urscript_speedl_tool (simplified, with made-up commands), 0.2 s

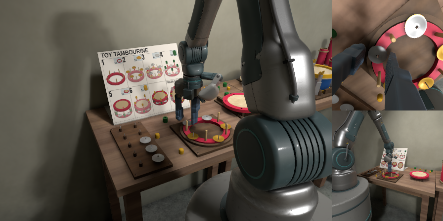R 91 444 749, 4 100 -2, 88 -5 -47, 41. Camera 491, -1 48 88, 100 1 0

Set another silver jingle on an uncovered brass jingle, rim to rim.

speedl(in_tool([-0.031, -0.008, -0.092, 0.00, -0.02, 0.30]), a=5)
rq_move(139)
